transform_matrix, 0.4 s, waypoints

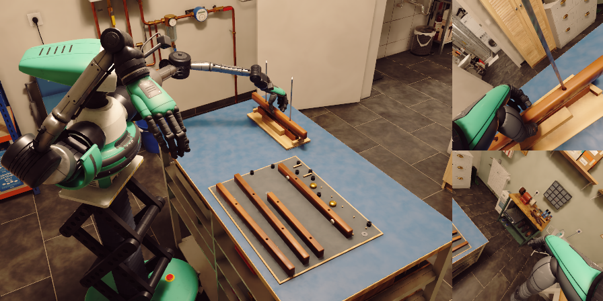R 431 -321 594, 0 0 -100, 88 -48 0, 96, tips 15 -12 123, 21 106 124, 4 106 125, -13 107 122, -28 104 102. L 487 666 106, 2 -5 -100, -76 -65 2, 36, tips 15 -21 125, 21 -72 126, 4 -72 125, -13 -72 122, -27 -75 109. Base. Camera 797 -997 1096, -26 77 -58, 95 29 -5
right matrix: 0.480 0.877 -0.002 0.431 0.877 -0.480 0.003 -0.321 0.001 -0.003 -1.000 0.594; gripper: 0.096; thumb: 0.015 -0.012 0.123; index: 0.021 0.106 0.124; middle: 0.004 0.106 0.125; ring: -0.013 0.107 0.122; little: -0.028 0.104 0.102
left matrix: 0.652 -0.758 0.018 0.487 -0.757 -0.652 -0.053 0.666 0.052 0.021 -0.998 0.106; gripper: 0.036; thumb: 0.015 -0.021 0.125; index: 0.021 -0.072 0.126; middle: 0.004 -0.072 0.125; ring: -0.013 -0.072 0.122; little: -0.027 -0.075 0.109
base: 0.000 0.000 0.000

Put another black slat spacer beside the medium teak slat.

right matrix: 0.480 0.877 -0.002 0.431 0.877 -0.480 0.003 -0.321 0.002 -0.003 -1.000 0.594
left matrix: 0.652 -0.758 0.002 0.487 -0.758 -0.652 -0.002 0.666 0.003 0.000 -1.000 0.136; index: 0.021 -0.073 0.126; ring: -0.013 -0.073 0.122
